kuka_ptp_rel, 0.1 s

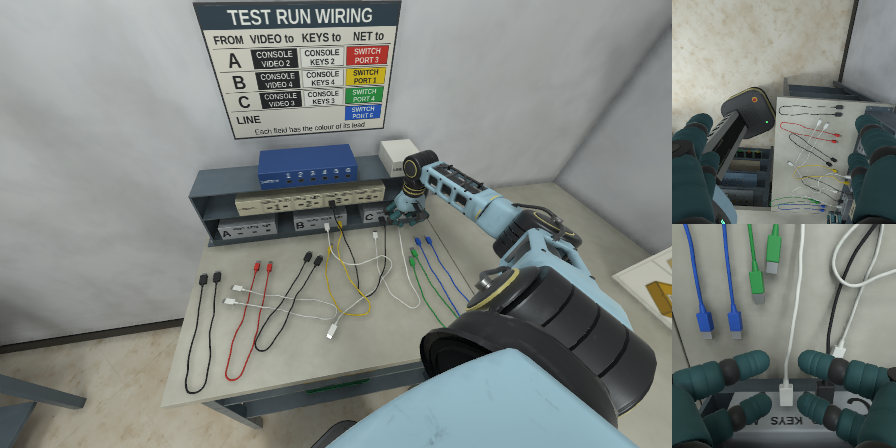R joints 12 66 -8 76 65 -87 -71, 424 -569 87, 3 -2 -100, 48 87 -1, 18, tips 19 -17 109, 19 17 109, -19 18 109, -19 -17 109. L joints 148 17 -146 40 -33 115 -17, 499 276 575, 0 0 -100, 91 -43 0, 112, tips 19 66 131, 19 -66 131, -19 -66 131, -19 66 131. Torso joints 765. Base. Head -38 45. Camera 117 -52 647, 56 -44 -71, -62 -79 0

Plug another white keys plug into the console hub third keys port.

R: PTP_REL {A1 4.04, A2 0.01, A3 -1.30, A4 1.39, A5 0.18, A6 -4.18, A7 2.79}
R: GRIP(18.3)
L: PTP_REL {A1 -0.13, A2 -0.08, A3 0.00, A4 -0.20, A5 0.00, A6 0.05, A7 -0.06}
